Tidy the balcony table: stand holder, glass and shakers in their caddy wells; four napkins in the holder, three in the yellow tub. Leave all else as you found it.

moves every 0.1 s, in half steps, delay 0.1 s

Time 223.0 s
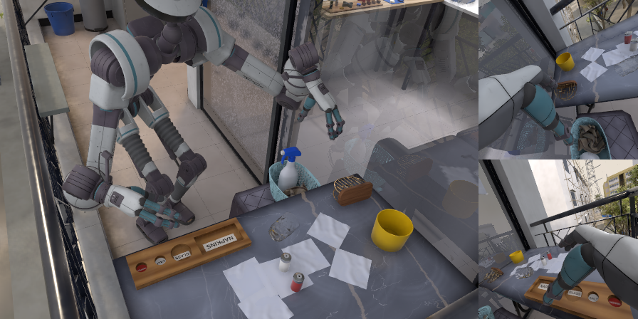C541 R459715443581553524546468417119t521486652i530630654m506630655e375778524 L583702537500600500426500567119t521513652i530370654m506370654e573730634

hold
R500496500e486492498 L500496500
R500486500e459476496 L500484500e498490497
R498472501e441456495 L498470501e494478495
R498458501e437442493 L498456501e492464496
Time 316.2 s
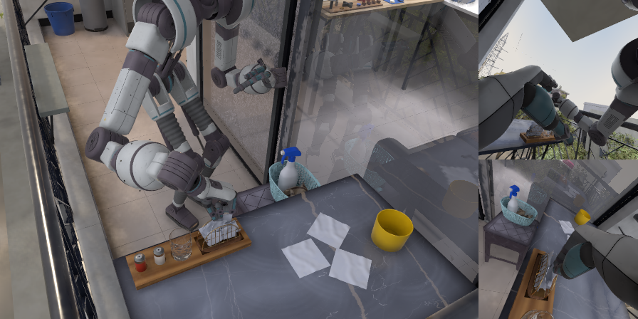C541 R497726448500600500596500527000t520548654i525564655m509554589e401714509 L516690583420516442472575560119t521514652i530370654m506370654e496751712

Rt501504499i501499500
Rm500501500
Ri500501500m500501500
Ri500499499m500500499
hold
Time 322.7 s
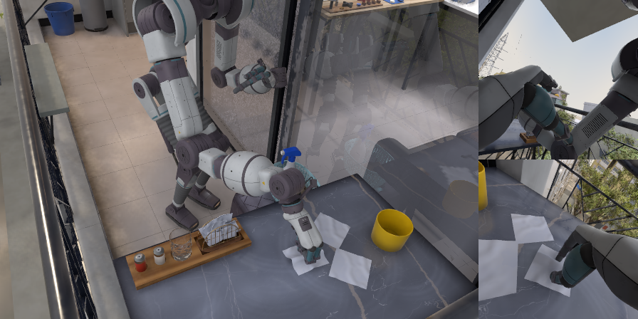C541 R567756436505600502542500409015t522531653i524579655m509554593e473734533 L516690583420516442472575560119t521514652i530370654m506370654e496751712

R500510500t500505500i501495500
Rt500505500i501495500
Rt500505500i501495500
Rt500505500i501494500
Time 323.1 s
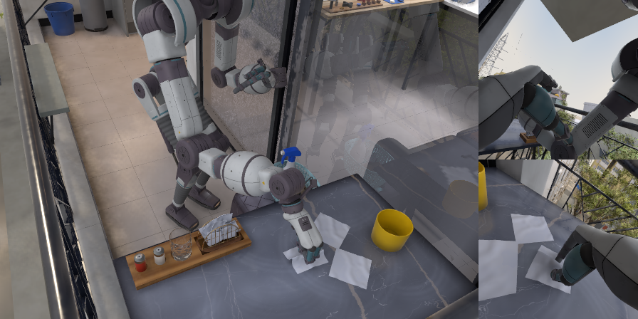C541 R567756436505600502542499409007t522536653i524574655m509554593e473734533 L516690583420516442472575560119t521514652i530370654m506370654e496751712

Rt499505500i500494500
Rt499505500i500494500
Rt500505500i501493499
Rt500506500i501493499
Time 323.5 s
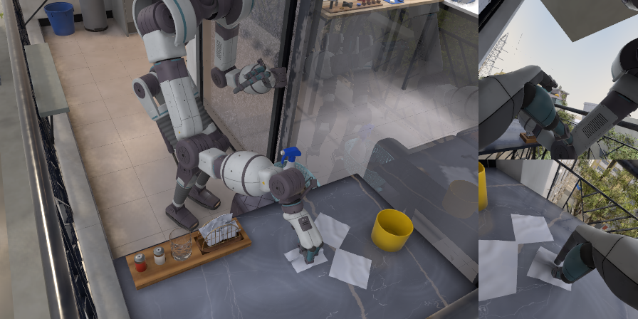C541 R567756436505600502542499409000t521541654i524568656m509554593e473734533 L516690583420516442472575560119t521514652i530370654m506370654e496751712

Rt500506500
Rt500503499i500501500
Rt500506498i500497499m500500499
Rt501509497i501493498m500500496
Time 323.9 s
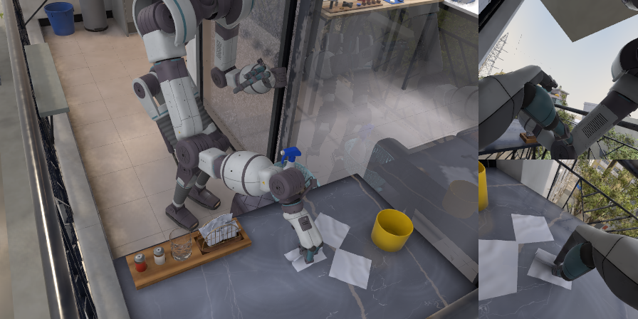C541 R567756436505600502542500409000t521544654i525564655m509554593e473734533 L516690583420516442472575560119t521514652i530370654m506370654e496751712

Rt501512497i502490497
Rm500500496
Rm500500496
R500506500m500500496
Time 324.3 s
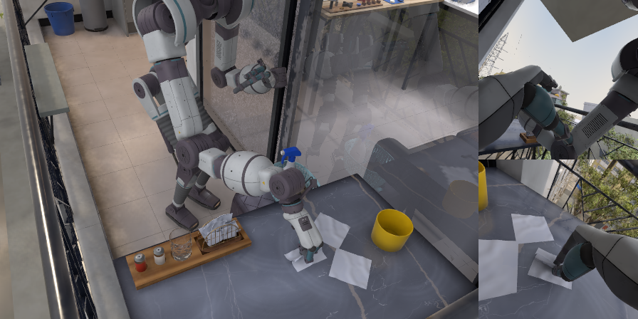C541 R567756436505600502542500409000t521544654i526563655m509554589e473734533 L516690583420516442472575560119t521514652i530370654m506370654e496751712

R500494500t501513496i501490496m500500496
R500474500m500500496
R502440501498500499500m500500496
R506408502493500496500m500500496
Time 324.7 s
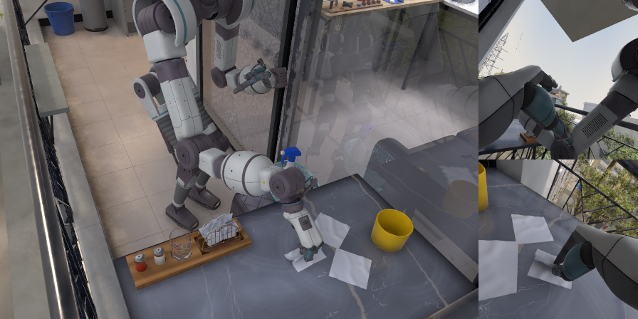C541 R567755436505600502542500409000t521545654i525564655m509554583e473734533 L516690583420516442472575560119t521514652i530370654m506370654e496751712

R515386507486498491500m500501497
R523378512481498487500m500501498
R535374516479496487500
R545378517481492487500
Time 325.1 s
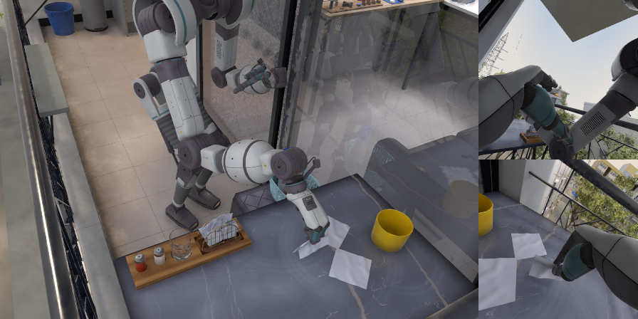C541 R570734436510599494542490410000t521545654i525564655m509555579e475732531 L516690583420516442472575560119t521514652i530370654m506370654e496751712

R559386520484486486500
R573398522487480487500
R590416528491474489500
R604436529494468492500e530452455
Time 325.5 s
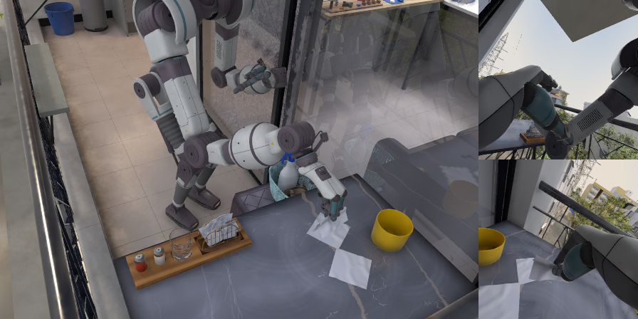C541 R582711440520597483548476416000t521545654i525564655m509555579e482728529 L516690583420516442472575560119t521514652i530370654m506370654e496751712

R616464530501462496500e528444448
R620486527505458497500e539442458
R625506529509454499500
R625524531509452499500
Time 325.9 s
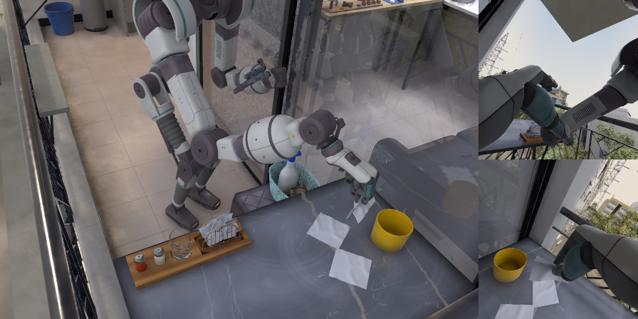C541 R604701446526596488566473430000t521545654i525564655m509555579e490717521 L516690583420516442472575560119t521514652i530370654m506370654e496751712

R621542530511448499500e547436473
R609566526511448499500e540432469
R591588518511448499500
R573604516509454497500
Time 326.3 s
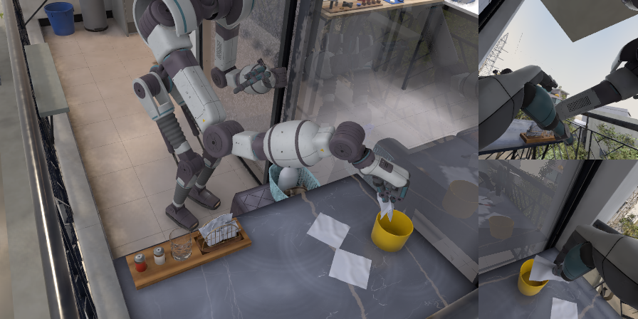C541 R628709453526596504587478455000t521545654i525564655m509555579e501704515 L517690583420516442472575560119t521514652i530370654m506370654e496751712

R549608512507466498500
R527602507505480497500
R513592504
R507580504501498498500
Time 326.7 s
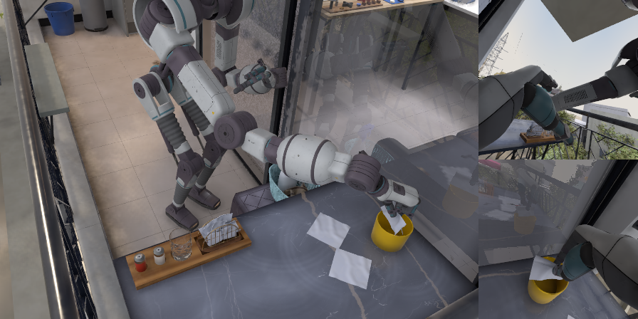C541 R639728456524596515595480477000t520545653i525564655m509555579e510694516 L517690583420516442472575560119t521514652i530370654m506370654e496751712

R503558503
R503536503
hold
hold
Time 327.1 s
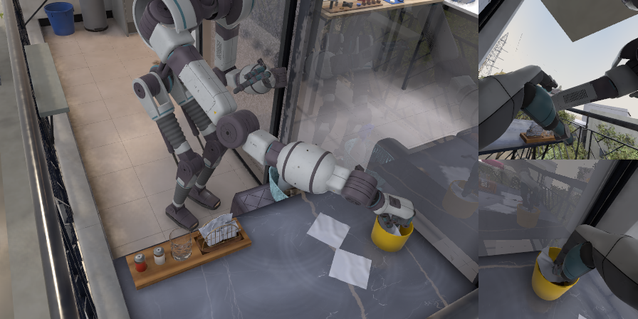C541 R640741457525596516595479477000t520545653i525564655m509555579e511695518 L516690583420516442472575560119t521514652i530370654m506370654e496751712

hold
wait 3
R500498500t502506498i501496499m500500502
Rt501492500i498513501m500499507
R500494500t501480500i497526500m500499511
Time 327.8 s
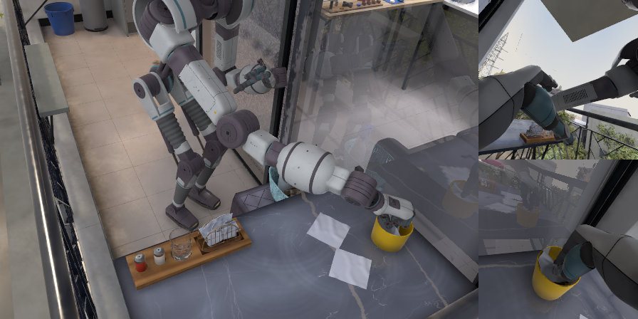C541 R641741457525596516595479477000t520545653i525564655m509555579e511695518 L516690583420516442472575560119t521514652i530370654m506370654e496751712

R500484500t501478500i497525500m500500508
R498468499t500485500i498518499m500500503
R494440498498502499500m500500503
R485420499496504499500m500500503
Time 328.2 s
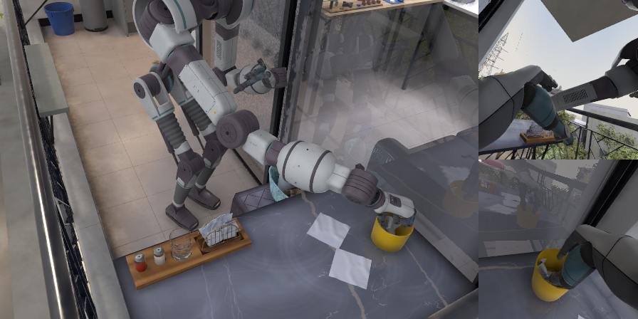C541 R641738457525596515595479477027t522525653i522590655m509555589e511695517 L516690583420516442472575560119t521514652i530370654m506370654e496751712

R463432504491512497500m500500503
R437462511487520496500
R422488518485524495500
R409504520481526494500
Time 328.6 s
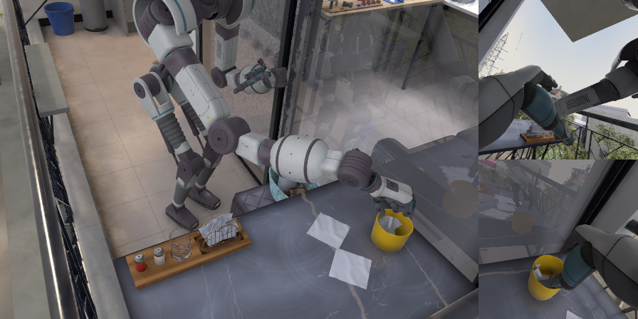C541 R634726457527596507593476471031t521523653i522593654m509554593e501705517 L517690583420516442472575560119t521514652i530370654m506370654e496751712

R395532524479528493500
R382560526482530496500
R382572524487528502500
R393580517499524516500
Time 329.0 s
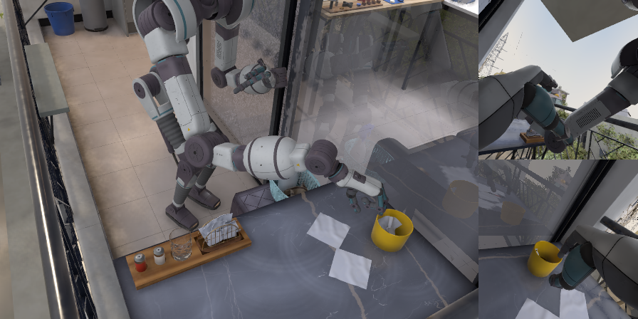C541 R614730460531594489585467458031t521523653i522593654m509554593e480726525 L516690583420516442472575560119t521514652i530370654m506370654e496751712

R410590510517516531500
R435584504530510537500
R463572498532504536500
R484554497525500527500
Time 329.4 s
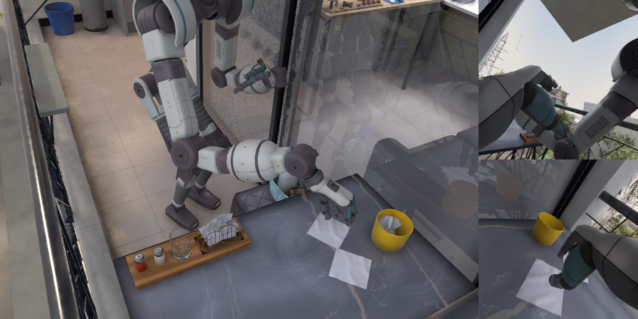C541 R595746463515599493583484446031t521523653i522593654m509554593e469734530 L516690583420516442472575560119t521514652i530370654m506370654e496751712

R496538499514498515500
R499526502
hold
hold
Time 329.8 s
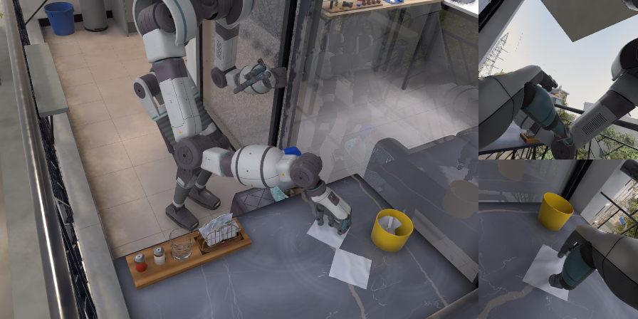C541 R592754464503600505584500445031t521523653i522593654m509554593e473731527 L517690583420516442472575560119t521514652i530370654m506370654e496751712

hold
Rt500501500
R500506500t500505500i500497500
R500514500t500506500i500496500
R500516500t500505500i500496500
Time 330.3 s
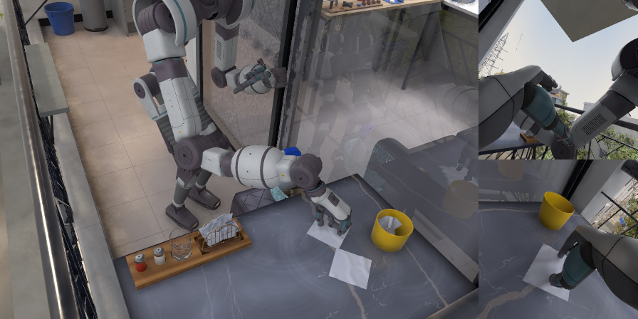C541 R592755464503600505584500445027t521525653i522592654m509554593e473731527 L516690583420516442472575560119t521514652i530370654m506370654e496751712

R500510500t500505500i501496500
R500508500t500499500i501496500
R500510500i500496500
Ri500496500
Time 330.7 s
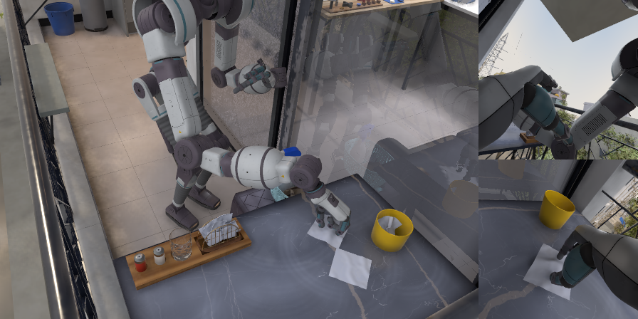C541 R592756464503600505584500445022t521528653i523586655m509554593e473731528 L516690583420516442472575560119t521514652i530370654m506370654e496751712

R500508500i500496500
Ri500496500
Ri500496500
Ri500496500
R498510499i501496500
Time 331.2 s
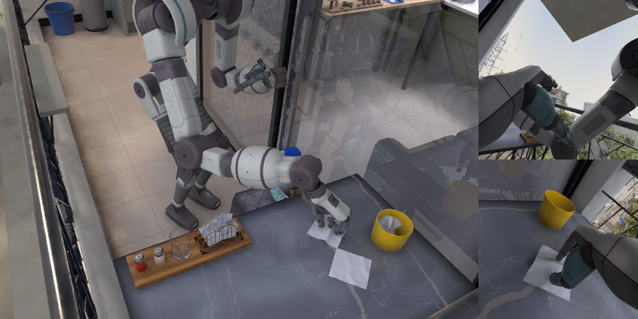C541 R593756464503600505584500445021t521527653i523582655m509554593e473731528 L516690583420516442472575560119t521514652i530370654m506370654e496751712

Ri501495500
Ri501495500
Ri500495500
Ri500495500
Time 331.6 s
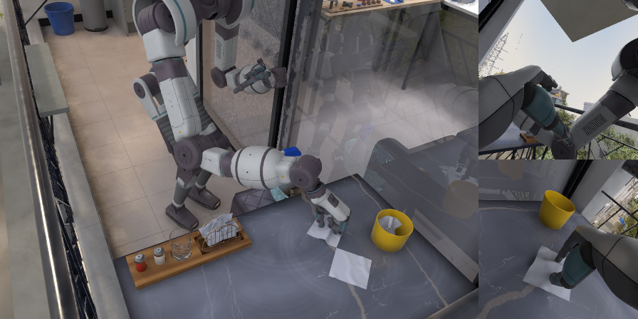C541 R593756464503600504584500445018t522527653i524577655m509554593e473731528 L516690583420516442472575560119t521514652i530370654m506370654e496751712

Ri501495500
Ri501495500
Ri501494500
Ri501494500
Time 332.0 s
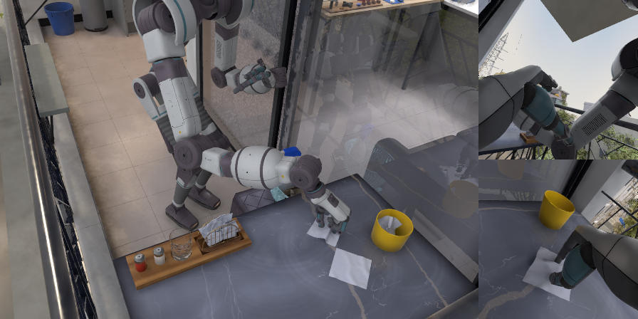C541 R593756463503600504584500445016t522527653i524571656m509554593e472731528 L516690583420516442472575560119t521514652i530370654m506370654e496751712

Ri501493500
Ri501493499
Ri501493499
R500508500t500505499i500497499
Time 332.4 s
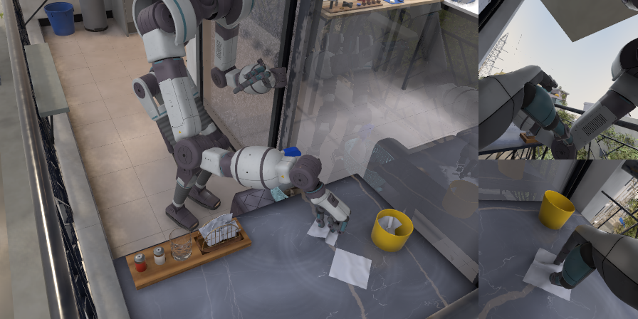C541 R592756464503600504584500445012t522527653i525565655m509554593e472731528 L516690583420516442472575560119t521514652i530370654m506370654e496751712

R500508500t500509499i500495498m500500498
Rt500514498i501493497m500499496
Rt500513498i501494498
Rt500510499i500498499m500500496
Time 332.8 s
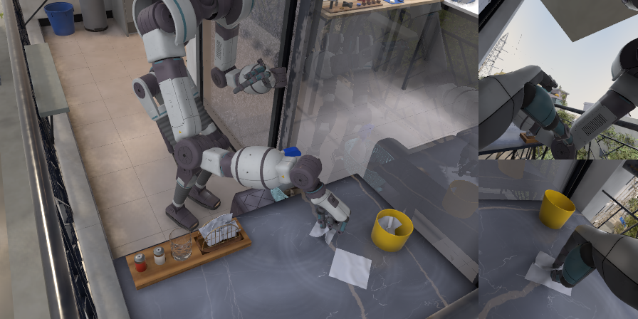C541 R592756464503600505584500445000t522534652i527554652m509554590e473731528 L516690583420516442472575560119t521514652i530370654m506370654e496751712

Rm500500496
Rt501509498i501495498m500500496
R500504500m500500496
R500492500m500500496
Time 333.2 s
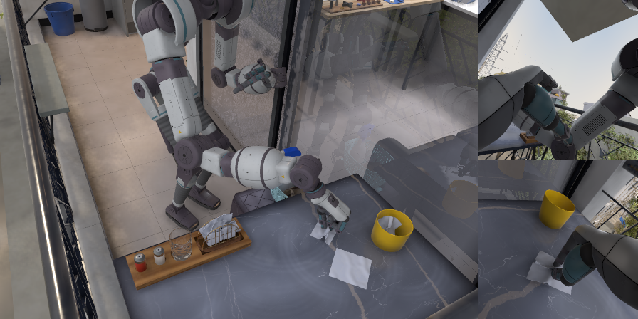C541 R592756464503600505584500445000t521538652i526558653m509554585e473731528 L516690583420516442472575560119t521514652i530370654m506370654e496751712

R500472500498500499500t501508499m500500496
R502438501497500497500m500500497
R504408501494500494500m500501498
R508382501487502487500t501509498m500501498
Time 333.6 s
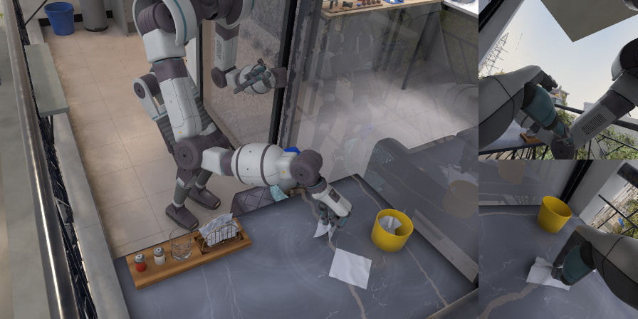C541 R593749464504600503584498445000t521538653i526558653m509554580e473730527 L517690583420516442472575560119t521514652i530370654m506370654e496751712

R513370500482502484500m500502498
R522366499481502481500
R531368496484502480500
R547376492486502478500
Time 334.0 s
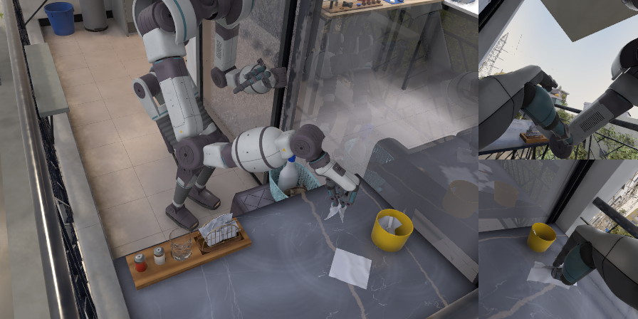C541 R596723463516598492582482445000t521539653i526558653m509556578e475728524 L516690583420516442472575560119t521514652i530370654m506370654e496751712

R563388487492500480500
R590418482501500484500
R611454476511500487500
R623502474521500488500e577436484
